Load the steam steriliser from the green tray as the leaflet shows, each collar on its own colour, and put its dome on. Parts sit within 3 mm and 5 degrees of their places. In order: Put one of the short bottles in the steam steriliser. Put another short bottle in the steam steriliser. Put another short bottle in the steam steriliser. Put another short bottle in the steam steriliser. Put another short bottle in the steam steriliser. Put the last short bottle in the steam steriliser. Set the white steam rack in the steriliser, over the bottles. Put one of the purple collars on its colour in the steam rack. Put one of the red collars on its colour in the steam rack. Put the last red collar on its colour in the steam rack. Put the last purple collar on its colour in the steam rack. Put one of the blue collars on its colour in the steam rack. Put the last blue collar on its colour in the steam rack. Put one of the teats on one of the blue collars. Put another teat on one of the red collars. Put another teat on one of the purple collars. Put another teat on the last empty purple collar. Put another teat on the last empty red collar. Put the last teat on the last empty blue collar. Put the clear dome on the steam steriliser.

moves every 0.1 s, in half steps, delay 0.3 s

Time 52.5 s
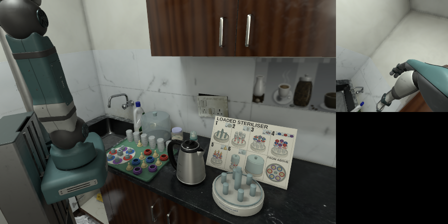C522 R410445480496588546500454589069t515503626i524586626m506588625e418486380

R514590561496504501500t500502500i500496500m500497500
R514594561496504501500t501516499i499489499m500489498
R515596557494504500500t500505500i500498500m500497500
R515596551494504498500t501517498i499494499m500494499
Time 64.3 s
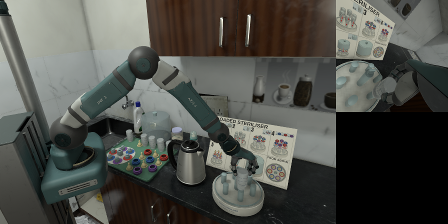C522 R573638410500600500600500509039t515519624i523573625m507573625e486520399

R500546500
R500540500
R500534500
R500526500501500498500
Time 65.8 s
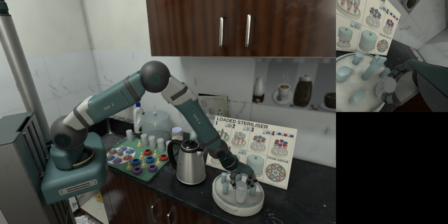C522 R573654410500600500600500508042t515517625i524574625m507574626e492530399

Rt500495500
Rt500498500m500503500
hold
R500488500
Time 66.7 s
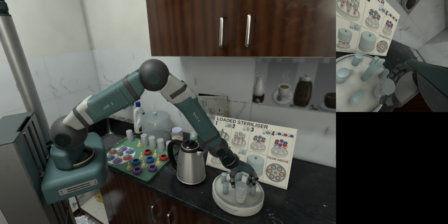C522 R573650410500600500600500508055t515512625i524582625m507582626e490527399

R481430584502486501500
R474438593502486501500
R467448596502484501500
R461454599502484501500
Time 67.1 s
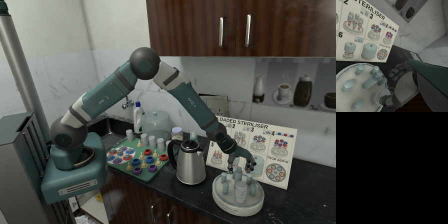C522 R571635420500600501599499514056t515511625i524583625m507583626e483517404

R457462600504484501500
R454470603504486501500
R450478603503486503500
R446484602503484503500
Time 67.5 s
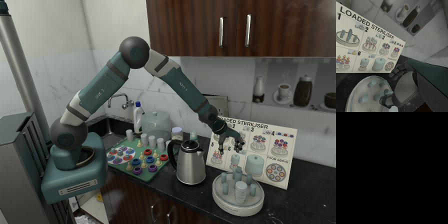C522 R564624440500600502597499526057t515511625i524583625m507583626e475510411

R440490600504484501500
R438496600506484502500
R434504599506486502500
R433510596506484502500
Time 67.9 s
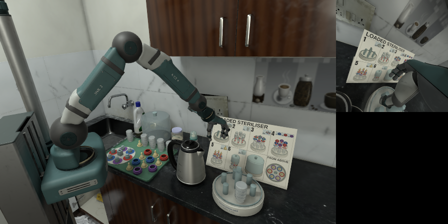C522 R553620461498600504593500537057t515511625i524583625m507583626e469507418

R430516593503484503500
R429522590503484503500
R427530588503484503500
R426536585503486503500
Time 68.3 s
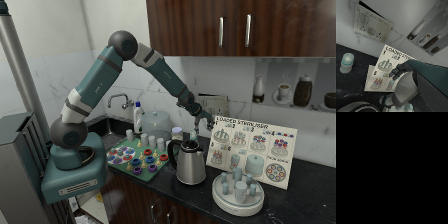C522 R538621483496600507588500548057t515511625i524583625m507583626e465508426

R425540581504486501500
R425544576504484501500
R424550572504486501500
R425556570503486503500
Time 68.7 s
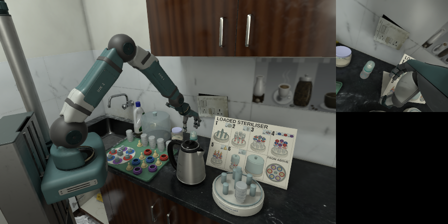C522 R525627498494599508583500556057t515511625i524583625m507583626e462511435

R426564564501486503500
R429570557502486501500
R437572545502488501500
R448568536502490501500
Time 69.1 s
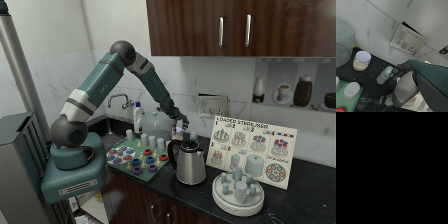C522 R510638513492599509576500565057t515511625i524583625m507583626e460518446

R465554522502494501500
R481540513
R492522504
R496508501500498500500
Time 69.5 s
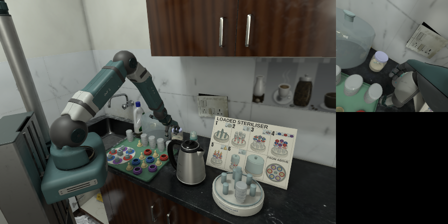C522 R498653522490599509570500571057t515511625i524583625m507583626e459528455

hold
R500498500500500500500
hold
hold
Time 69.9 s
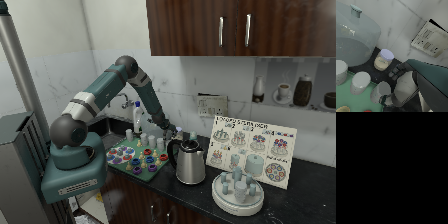C522 R496657523490599509569500572057t515511625i524583625m507583626e459530456

hold
R498508499
R497520497
R499532497
R499538497t500505500i500495500m500495500
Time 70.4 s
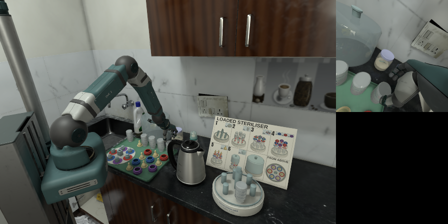C522 R496658523490599510569500572057t515511625i524583625m507583626e459531456

R500532500
R500524500t500505500i500495500m500495500
R500512500t500504500i500495500m500494500
Rt500504500i500495500m500494500
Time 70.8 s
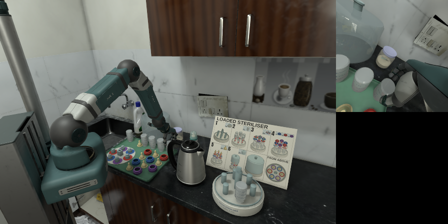C522 R496665522490599509569500572050t515514625i524579625m507580626e460536458

R500500500t500504500i500495500m500494500
Rt500499500i500495500m500500499
Rt500504499i500499500m500498499
Rt501508499i500499500m500497499
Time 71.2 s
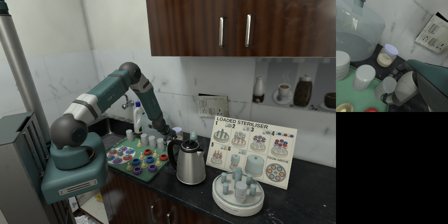C522 R496666522490599510569500572042t515517625i524574625m507574626e461537459

Rt501513498i499497499m500495499
Rt501511498m500494499
R500498500t501511498i499494499m500493498
R500488500
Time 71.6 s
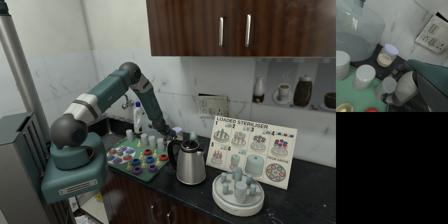C522 R496666522490599510569500572041t515518624i524574626m507574625e461537459

R503474497
R514458490500502500500
R531450483500506500500
R557454468500512500500
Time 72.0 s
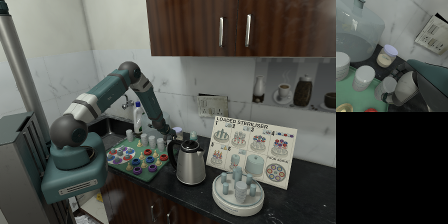C522 R496664522490599510570500572040t515519624i524573625m507574625e460535458

R580462455500518500500
R593470448500520500500
R593474446500520500500
R594474444500520500500
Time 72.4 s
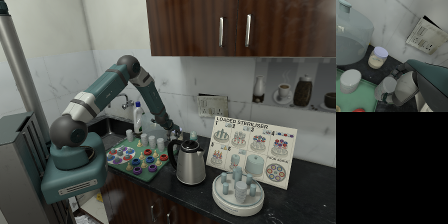C522 R509654515491599511576500565040t515519624i524573625m507574625e463528452

R594474442500520500500
R594474438498518499500
R592476437498518499500
R590474437500518500500
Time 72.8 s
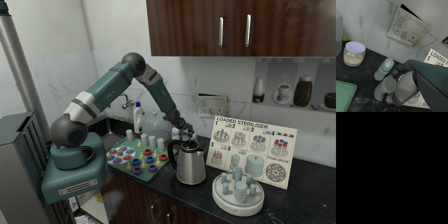C522 R526649505492599512584500554040t515519624i524573625m507573625e470527444

R589476434500518500500t499511499i500495499
R588476430500518500500
R587476427501518498500
R583474426501518498500
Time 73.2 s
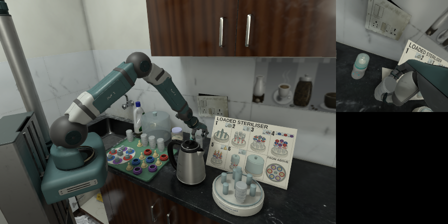C522 R547643491494599512591501541040t515519624i524573625m507573625e476526436

R580476423500518500500
R577478420500518500500
R573478417500518500500
R568480413500516500500
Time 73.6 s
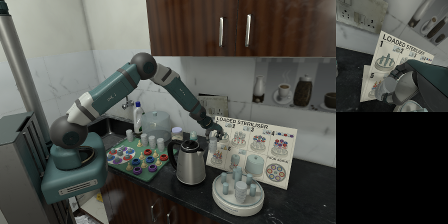C522 R564638476496599513596500529040t514519625i524573625m507574625e482526428

R566482408498516499500t502511498
R561484404501518498500
R555484402501518498500
R546488397500518500500
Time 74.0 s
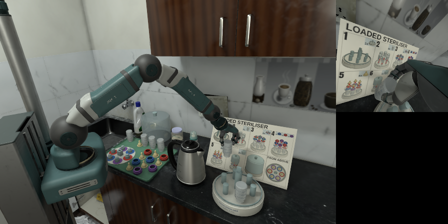C522 R578634458497599513599501517039t515519625i524572625m507574625e486528419

R538492395500518500500
R529500392500518500500
R521506391498516499500
R509514400498514499500
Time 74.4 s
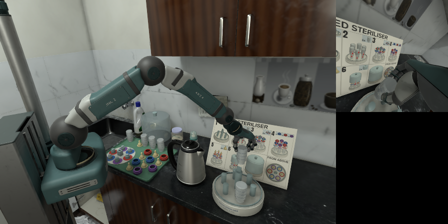C522 R586632440499599514600500505039t515519625i524572625m507574625e489528410

R499518418500514500500
R495522444500510500500
R496520467
R499514485
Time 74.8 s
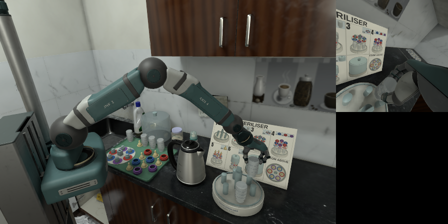C522 R589635420500599514600500494039t515519625i524572625m507574625e491528402

R500506494
hold
hold
hold
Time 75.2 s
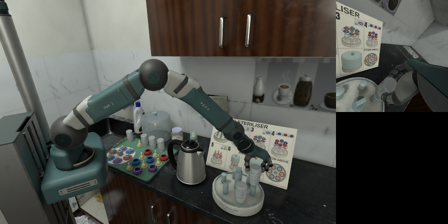C522 R588638415501599514600500492039t515519625i524572625m507574625e492529400

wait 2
R500508500
R501518503
R501532503
R502538501
R500544500
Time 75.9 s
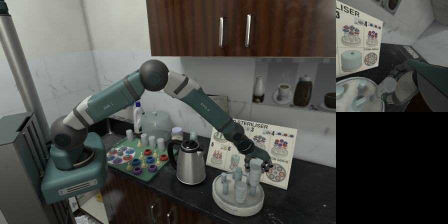C522 R588639416501599514600500492039t515519625i524572625m507574625e492530400

R500542500
R498540499
R498534499
R500526500
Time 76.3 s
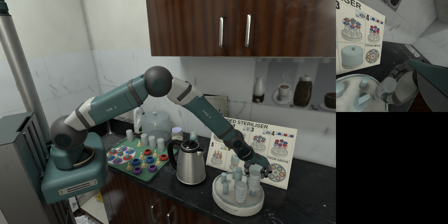C522 R589648416501599514600500492039t515519625i524572625m507573625e495536401

R500518500
hold
hold
hold
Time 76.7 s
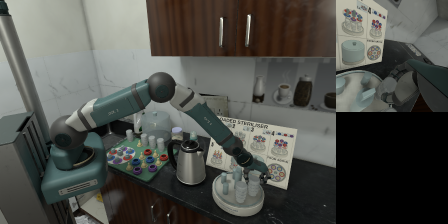C522 R589654416501599514600500492039t515519625i524572625m507573625e497540401

R500500500
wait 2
Rt500505499i500498499m500497499
R500498500t499500500i500499500m500499500
Rt500498500i500502500m500502500
Rt500496500i500505500m500504500
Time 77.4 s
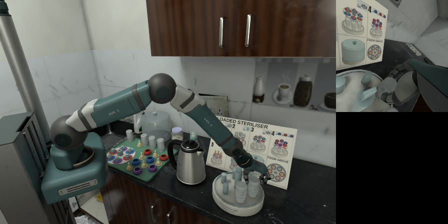C522 R589654416501599514600500492039t515519625i524572625m507574625e497540401

Rt500494500i500508500m500508500
Rm500506500
Rt500498500
R501498498
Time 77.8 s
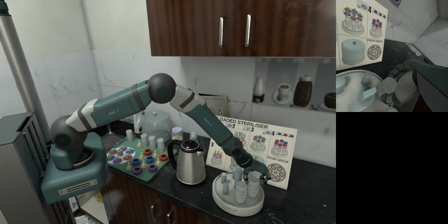C522 R589654416501599514600500492046t515515625i524576625m507577625e497540401

R501488498
R498472499
R492450504
R487432508500498500500t500499500i499502500m499501500
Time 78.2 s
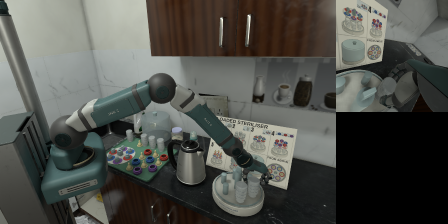C522 R589653416501599514600500492054t515512625i524581625m507581625e497540401

R467424523498494499500
R446424537498490499500m500501500
R429432550498486499500
R422442559496482501500
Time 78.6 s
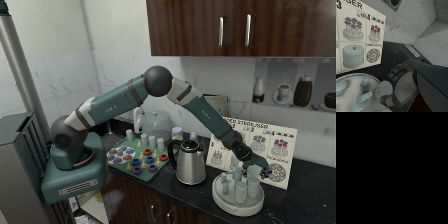C522 R585641418501599513600500494055t515512625i524582625m506582625e491529401

R418454566494478500500
R415462567494476500500
R414470571494474498500
R413474575492472498500
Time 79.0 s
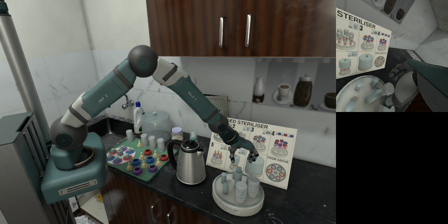C522 R572629427501599511600498504056t515511625i523583625m507582625e480514406

R412480577492470498500
R413484579492468498500
R413490581490466497500
R413492581491464495500
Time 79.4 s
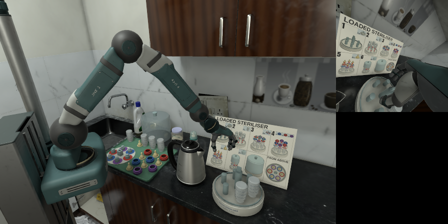C522 R554623441502600506597497523056t515511625i523583625m507582625e469505410

R413496579491464495500
R416500578491464495500
R420504577492462493500
R420504577492462493500
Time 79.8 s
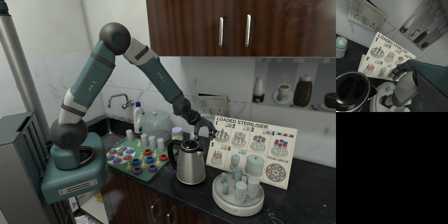C522 R536620456505600500588495547056t515511625i523583625m507582625e460500415

R422506578492464493500
R423510576494464494500
R423512574494464492500
R423514574494464492500
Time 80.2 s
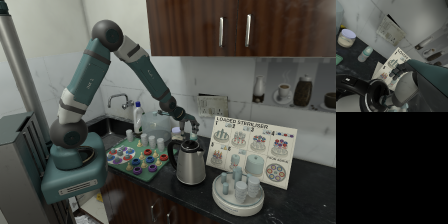C522 R520621471511599496572495569056t515511625i523583625m507582625e454498421

R425516575494464492500
R425518576494462492500
R425520576495462490500
R422524578495464490500
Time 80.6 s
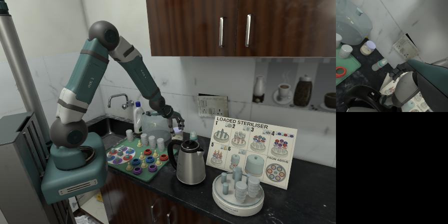C522 R504624487519598494549495587056t515511625i523583625m507582625e450499428

R422526580497464491500
R421528582497464491500
R421532582497466491500
R423534582497466491500
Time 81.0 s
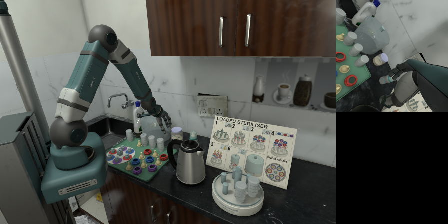C522 R491628501527596496527497596056t515511625i523583625m507583625e446503437

R423538582499468491500
R425540583498470493500
R427544581500472494500
R430546580500474494500
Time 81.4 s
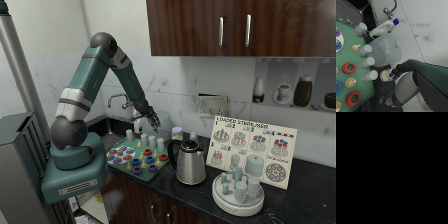C522 R476634518534594501501498600056t515511625i523583625m507583625e441510448

R432550579501478496500
R437554578501480496500
R444554570501484496500
R453550560501488498500
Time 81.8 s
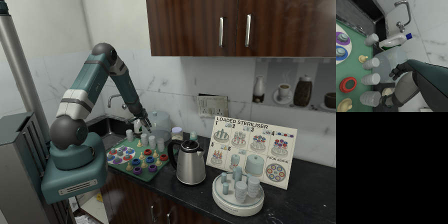C522 R462644535538592507482500598056t515511625i523583625m507583625e436521460

R467540544502492501500
R479530525502496501500
R490516511
hold
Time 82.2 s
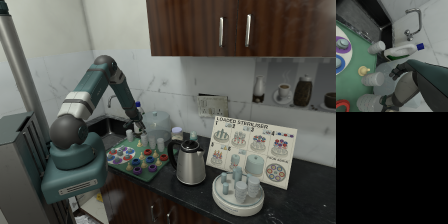C522 R451654549539591511471501596056t515511625i523583625m507583625e433533468

hold
hold
hold
R500508500
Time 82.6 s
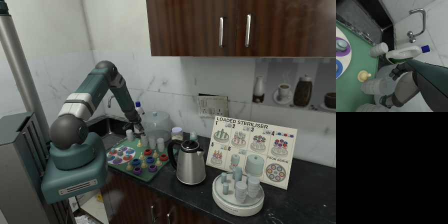C522 R450657551539591512470500595056t515511625i523583625m507583625e432535470

R499518502
R502532501
R502540501t500505500i500495500m500495500
R500536500
R498526499t500505500i500495500m500495500
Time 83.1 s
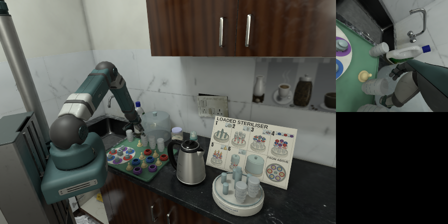C522 R450660552539591512470500595056t515511625i523583625m507583625e432538471

R500512500t500504500i500495500m500495500
R500504500t500504500i500495500m500495500
Rt500504500m500495500
Rt500499500i500496500m500501500
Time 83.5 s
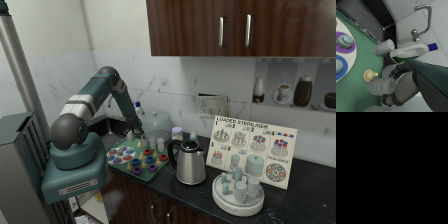C522 R450667552539591512470500595045t515517625i523577625m507577625e433543473

Rt501503499i500499500m500499499
Rt501508499i500498500m500497499
Rt501512498i500497499m500495499
hold
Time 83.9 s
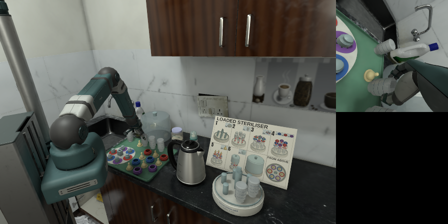C522 R450667552539591512470500595043t515516625i523574625m507575625e433543473

R500498500t500511498i500495499m500494499
R500486500
R501472496
R499454485
